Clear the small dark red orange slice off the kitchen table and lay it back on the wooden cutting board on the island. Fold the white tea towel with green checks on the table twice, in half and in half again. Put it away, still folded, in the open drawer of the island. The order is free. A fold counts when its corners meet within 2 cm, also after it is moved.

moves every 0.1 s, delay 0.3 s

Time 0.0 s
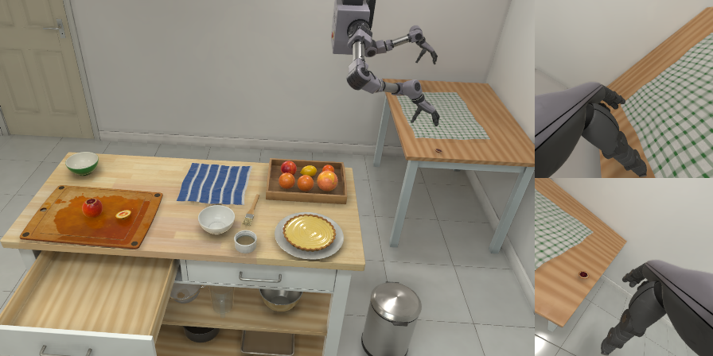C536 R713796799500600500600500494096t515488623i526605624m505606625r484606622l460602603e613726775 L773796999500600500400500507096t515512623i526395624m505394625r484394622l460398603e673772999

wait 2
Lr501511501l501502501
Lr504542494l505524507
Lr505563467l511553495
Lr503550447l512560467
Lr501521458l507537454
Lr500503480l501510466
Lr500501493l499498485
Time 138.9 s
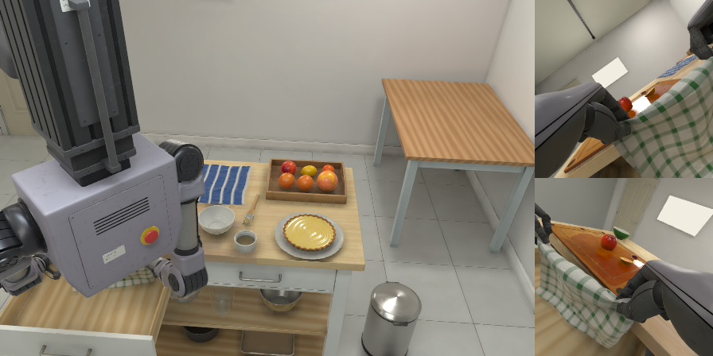C536 R383811567472595511467479592000t514542624i521555627m505559623r488543556l472540551e449748476 L322811561514578561488562423001t513458624i521445627m505439624r488457556l472460551e341734463

hold
R501500500
hold
hold
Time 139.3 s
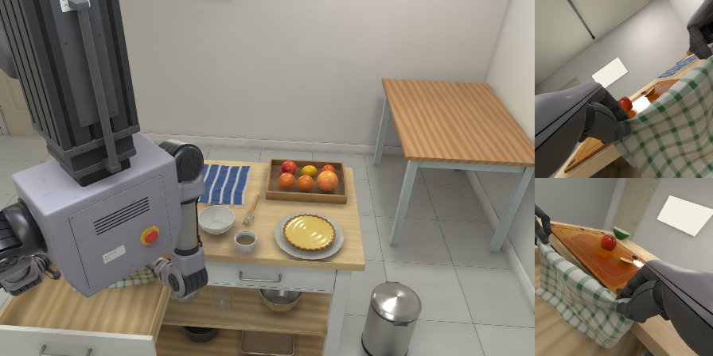C536 R383811567472595511467479592000t514542624i521555627m505559623r488543556l472540551e449748476 L322811561513578561488562423001t513458624i521445627m505439624r488457556l472460551e342735462

hold
hold
R500496500 L500497500501500500500
R500492500 L499492500501500499500
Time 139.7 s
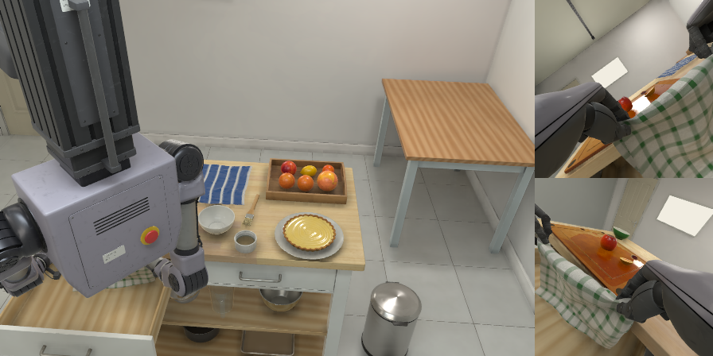C536 R383811567472595511467479592000t514542624i521555627m505559623r488543556l472540551e450748475 L322811561513578561488562423001t513458624i521445627m505439624r488457556l472460551e342735462

R500490500 L500490500502500499500
R500490500 L500490500
R500493500 L500494500
L500497500
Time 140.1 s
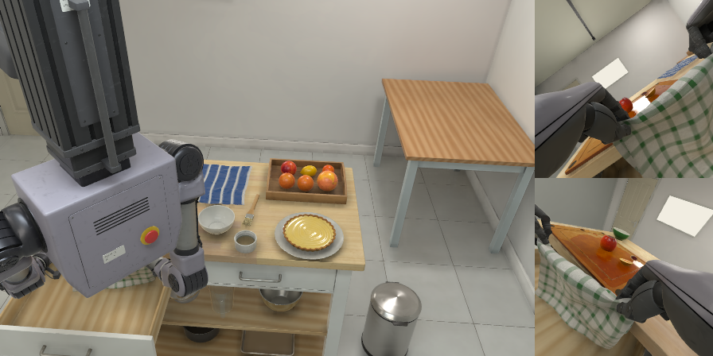C536 R383809567472595511467479592000t514542624i521555627m505559623r488543556l472540551e449748475 L322809561514578562488563423001t513458624i521445627m505439624r488457556l472460551e345737460

hold
hold
hold
hold
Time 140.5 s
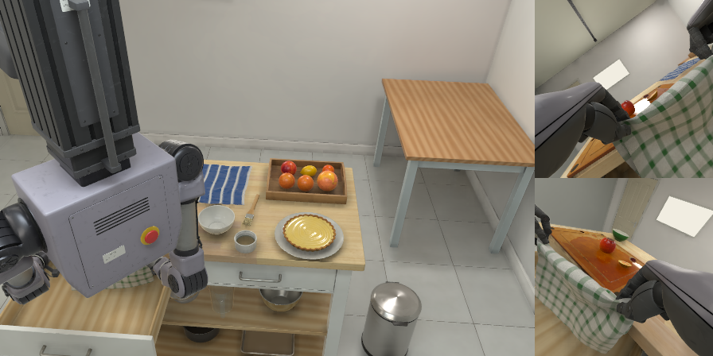C536 R383806567472595511467479592000t514542624i521555627m505559623r488543556l472540551e449748474 L322807561514577562488564424001t513458624i521445627m505439624r488457556l472460551e347738459

hold
hold
hold
hold
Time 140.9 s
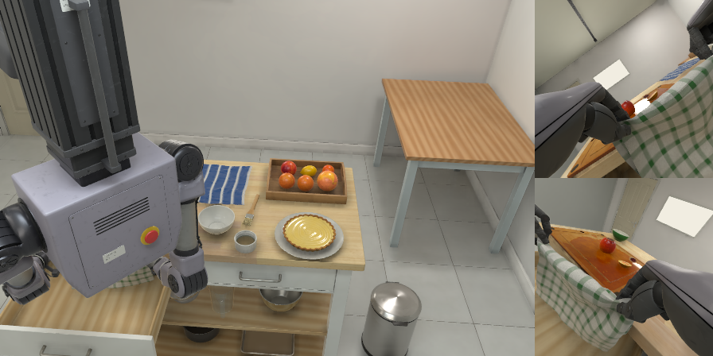C536 R383806567472595511467479592000t514542624i521555627m505559623r488543556l472540551e449748474 L322807561514577562488564424001t513458624i521445627m505439624r488457556l472460551e347738459

hold
R500502496496500499500 L500501495499501500500
R501504492490501497500 L501501490497501500500
R501505488486501496500 L501502486495500500500
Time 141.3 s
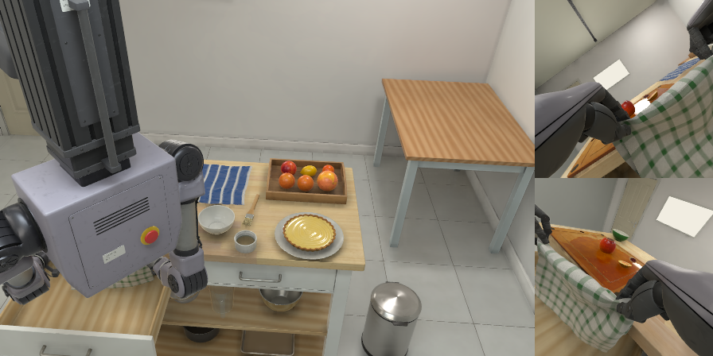C536 R383806567472595511467479592000t514542624i521555627m505559623r488543556l472540551e449748474 L322807561514577562488564424001t513458624i521445627m505439624r488457556l472460551e347738459

R501505486484501495500 L502502485495499500500
R501507485483501495500 L502504484494499500500
R501509485484501495500 L501506483494500500500
R502512482487499497500 L502510481493500500500
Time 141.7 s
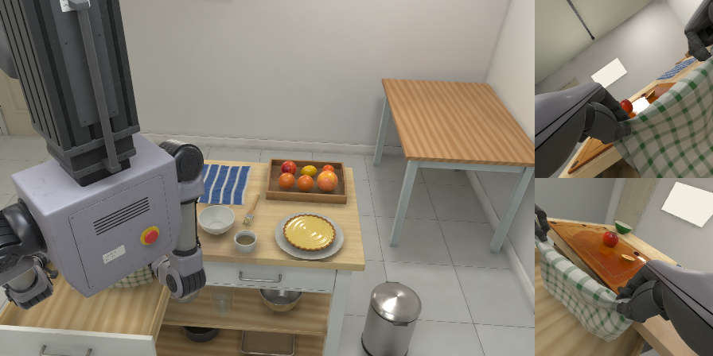C536 R383808563476597498468494594000t514542624i521555627m505559623r488543556l472540551e447748475 L323807556515580559488560421001t513458624i521445627m505439624r488457556l472460551e352741454

R502516479490498499500 L502514478491499500500
R503517478491498500500 L503516478491499500500
R503515482493499501500 L502514482493499500500
R501509490 L500508490496500501500
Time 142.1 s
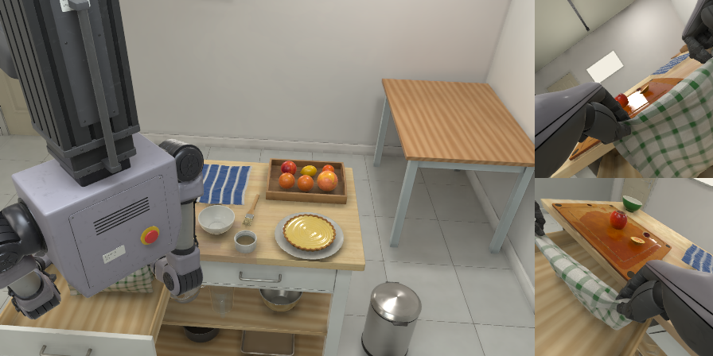C536 R384812555480596478468515594000t514542624i521555627m505559623r488543556l472540551e446748476 L323811549514585551488553416002t513458624i521445627m505439624r488457556l472460551e357744450

R501504497499500500500
R500500500
hold
hold
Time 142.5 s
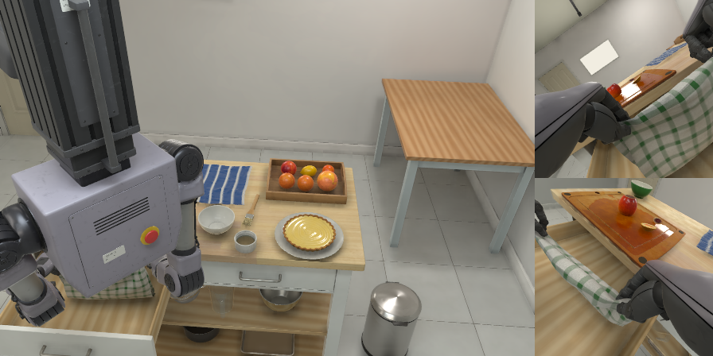C536 R385818548480593470467522592000t514542624i521555627m505559623r488543556l472540551e447748475 L324816542514589544489545411002t513459624i521445627m505439624r488457556l472460551e359745447

hold
hold
hold
hold
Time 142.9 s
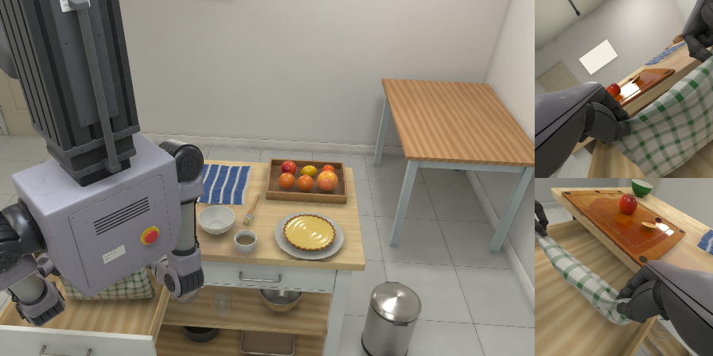C536 R385817548480593470467522592000t514542624i521555627m505559623r488543556l472540551e447748475 L324816542513589543489545411002t513459624i521445627m505439624r488457556l472460551e359745447

R501508495497500501500 L500508495495500499500
R501517489494500502500 L500516489490501498500
R502523485493500502500 L501522485487501497500
R502525483492499502500 L501524484485501497500
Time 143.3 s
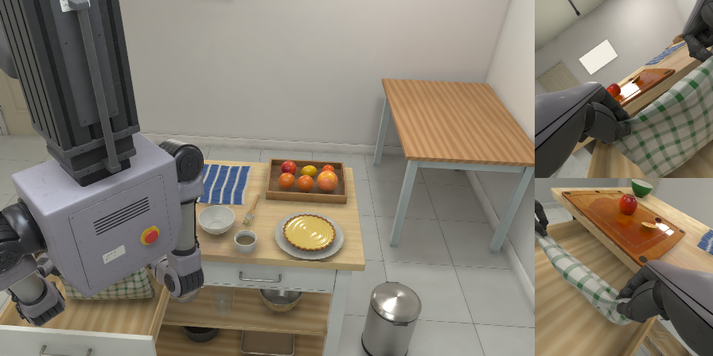C536 R385818548480593470467522592000t514542624i521555627m505559623r488543556l472540551e447748475 L324816542514589543489545411002t513459624i521445627m505439624r488457556l472460551e359745448

R503526481493499502500 L502525483485501497500
R503525481494499503500 L502523483487501498500
R503523480496498504500 L502523480489500500500
R503523479498497504500 L502523479490499502500
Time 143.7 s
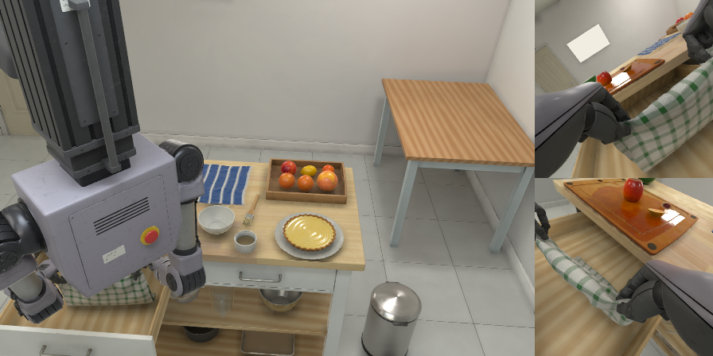C536 R385827541478589460465531588000t514542624i521555627m505559623r488543556l472540551e448748476 L325825535518595525489527404002t513459624i521445627m505439624r488457556l472460551e356744451

R503523478499497504500 L503523479490499502500
R503523477499497504500 L502522479491499502500
R502520479500497503500 L501520481492499503500
R502517483500498502500 L502517483493499502500
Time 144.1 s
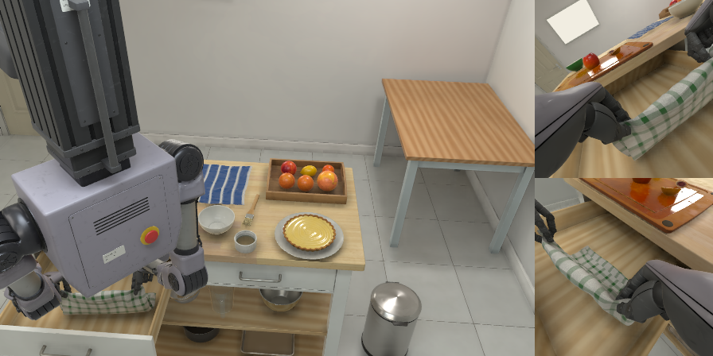C536 R386837533474586455461533586000t514542624i521555627m505559623r488543556l472540551e449748475 L326835527518598510489512401002t513459624i521445627m505439624r488457556l472460551e356744451

R502511489500499502500 L502511490495499501500
R501504496500499501500
hold
hold
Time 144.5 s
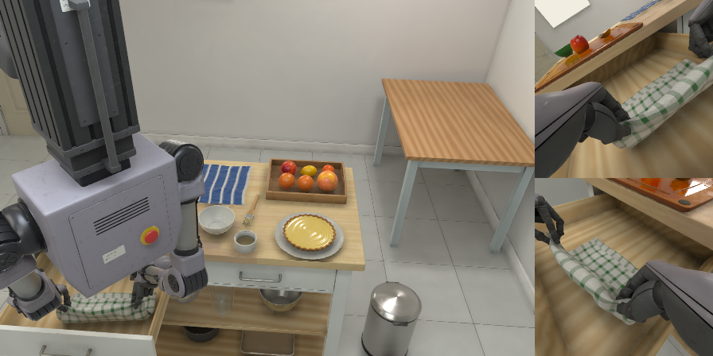C536 R387845525473584454457532584000t514542624i521555627m505559623r488543556l472540551e450748474 L326843519515599500491501400002t513459624i521445627m505439624r488457556l472460551e356744451

hold
hold
R499500501 L499500500
L498500500 B499501498
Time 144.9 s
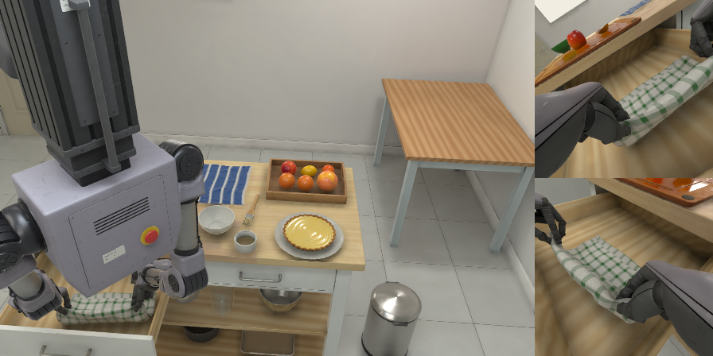C536 R387845524473584454456532584000t514542624i521555627m505559623r488543556l472540551e450748474 L326843518515599499491500400002t513459624i521445627m505439624r488457556l472460551e356744451

R498500502500499500500 L497500500500499500500 B499502495
R497500503500498500500 L497500499 B498504492
R495500505500497500500 L496500499500498500500 B496505489
R494500505500497500500 L494500499500497501500 B495506486
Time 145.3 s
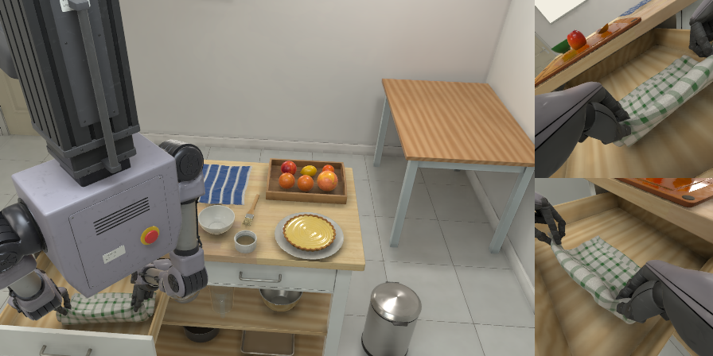C536 R387845525472584454456532584000t514542624i521555627m505559623r488543556l472540551e449748474 L326843519515599499491500400002t513459624i521445627m505439624r488457556l472460551e356743451

R494500505500497500500 L494500498500496501500 B495507484
R493500507500497500500 L493500499500496500500 B494509482
R491500508500496500500 L492499499500496500500 B493510481
R491500507500496500500 L492500498500496500500 B493510479
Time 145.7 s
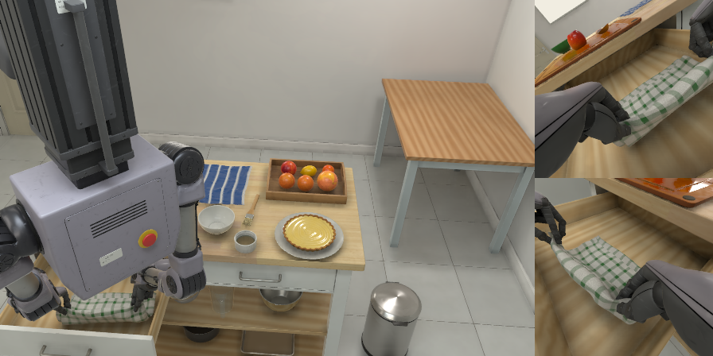C536 R387845525473584454456532584000t514542624i521555627m505559623r488543556l472540551e448748473 L326843518515599499491500400002t513459624i521445627m505439624r488457556l472460551e355744449

R491500509500495500500 L492500499500496500500 B493510478
R490500510500495500500 L491500500500496500500 B492511476
R489500509500495500500 L490500498500495500500 B492512476
R489499508500495500500 L491500497500495500500 B492512476
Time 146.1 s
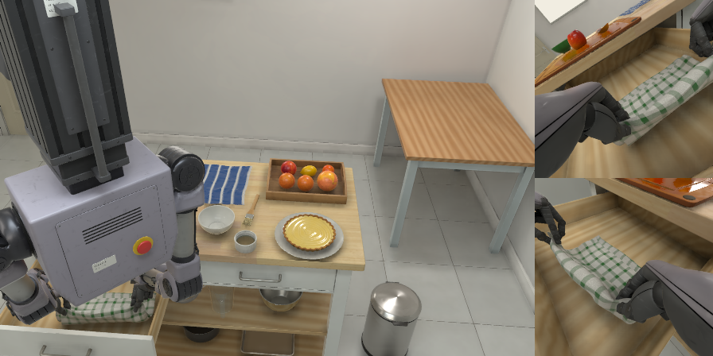C536 R387845524472584454456532584000t514542624i521555627m505559623r488543556l472540551e445749471 L326843518515599499491500400002t513459624i521445627m505439624r488457556l472460551e353744448

R489499509500495500500 L490500498500495500500 B492512476
R489499510500495500500 L490500499500495500500 B492511475
R490500508500495500500 L491500498500495500500 B492511476
R491500508500496500500 L492500499500496500500 B493510478
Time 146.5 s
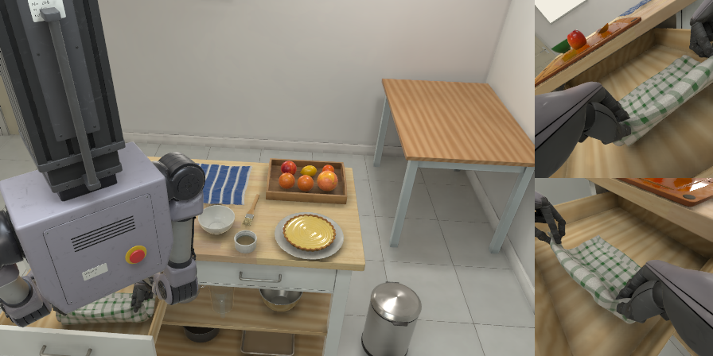C536 R387845524473584454455531584000t514542624i521555627m505559623r488543556l472540551e442750469 L326843518515599499491500400002t513459624i521445627m505439624r488457556l472460551e350744445

R491500508500496500500 L493500499500496500500 B493510480
R491500508500496500500 L493500499500496500500 B494509481
R493500507500497500500 L493500499500497500500 B494508483
R494500505500497500500 L494500499500497500500 B495507485
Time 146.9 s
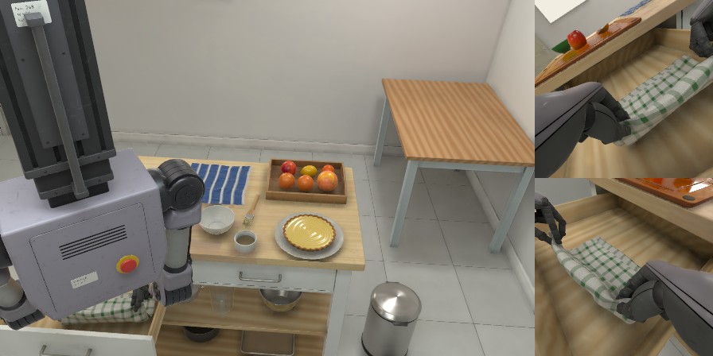C536 R387845524472584454456532584000t514542624i521555627m505559623r488543556l472540551e439749467 L326843518515599499491500400002t513459624i521445627m505439624r488457556l472460551e348744443

R495500505 L495500500 B496506488
R496500503500498500500 L497500499500498500500 B497505491
R497499503 L497500500 B497503493
R499500501500499500500 B498502496
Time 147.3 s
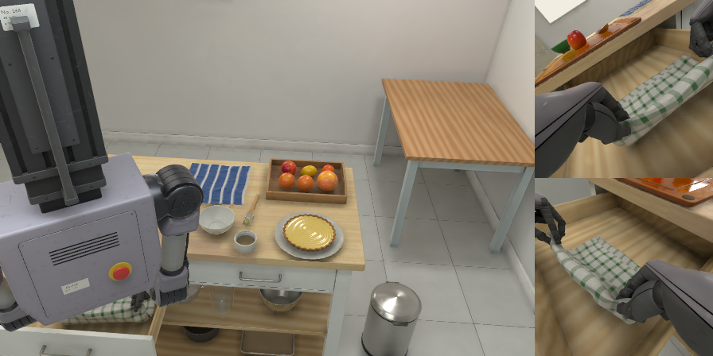C536 R387845524473584454456532584000t514542624i521555627m505559623r488543556l472540551e437749467 L326843518515599499491500400002t513459624i521445627m505439624r488457556l472460551e346744442

hold
R500500501
hold
hold
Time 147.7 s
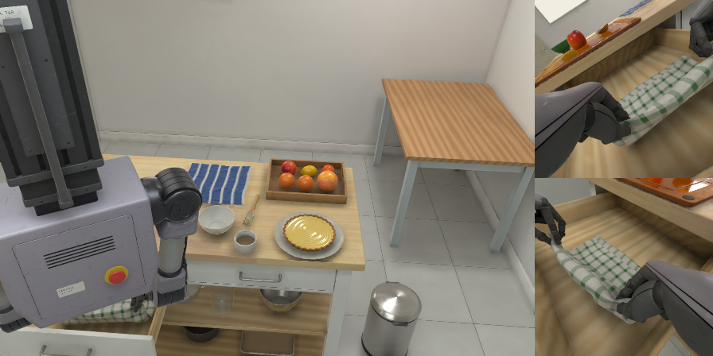C536 R387845524473584454456532584000t514542624i521555627m505559623r488543556l472540551e436749466 L326843518515599499490500400002t513459624i521445627m505439624r488457556l472460551e346744441

hold
hold
R500499500 L500499500
Re501506495 Le504507495
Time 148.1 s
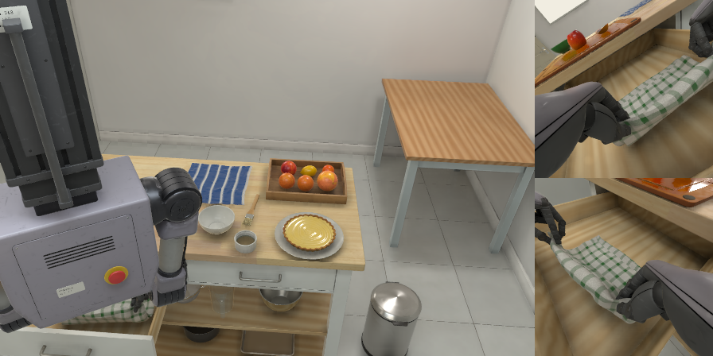C536 R387845524473584454456532584000t514542624i521555627m505559623r488543556l472540551e436749466 L326843518515599499490500400002t513459624i521445627m505439624r488457556l472460551e346744442

Re502511492 Le507514491
Re503516489 Le509520488
Re503518488 Le509521488
Re503520488 Le509523488
